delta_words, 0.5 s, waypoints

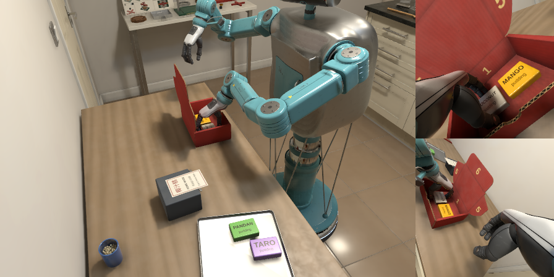R -92 568 1280, 0 100 0, -71 0 -70, 27, tips 15 26 125, 21 68 126, 4 68 125. L -37 745 1002, -1 100 -1, 95 2 32, 55, tips 15 -11 125, 21 -81 125, 4 -81 125. Base. Camera 769, -4 62 78, 100 6 0

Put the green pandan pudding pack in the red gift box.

R right 0 open 1t500500500i500500500m500500500 L right 5 up 60 near 5 open 15t500509500i500489500m500490500 B500500500
